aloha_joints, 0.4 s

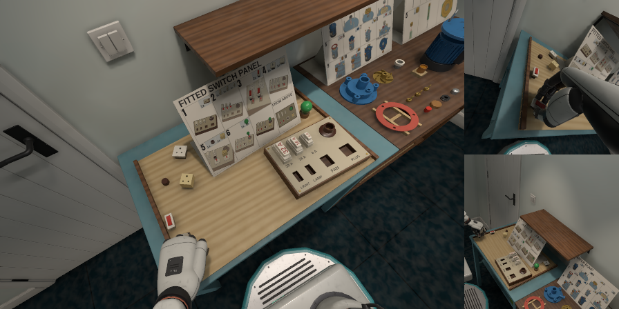R joints -60 -6 131 -65 66 87, 382 289 56, 3 -1 -100, 95 -30 3, 18, tips 21 48 176, 34 87 177, 9 87 177, -14 59 80, -31 59 73. Torso joints 370. Base. Camera 262 146 701, 49 -17 -85, -46 -89 -9
[-1.043, -0.106, 2.285, -1.139, 1.151, 1.518, 0.13, 0.021, 0.048, 0.176, 0.034, 0.087, 0.177, 0.009, 0.087, 0.177, -0.014, 0.059, 0.080, -0.031, 0.059, 0.073, 0.370, 0.000, 0.000, 0.000]

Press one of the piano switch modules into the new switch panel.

[-0.876, -0.256, 2.353, -1.086, 1.210, 1.439, 0.02, 0.024, 0.079, 0.164, 0.032, 0.073, 0.173, 0.008, 0.072, 0.171, -0.014, 0.061, 0.079, -0.030, 0.059, 0.072, 0.370, 0.000, 0.000, 0.000]
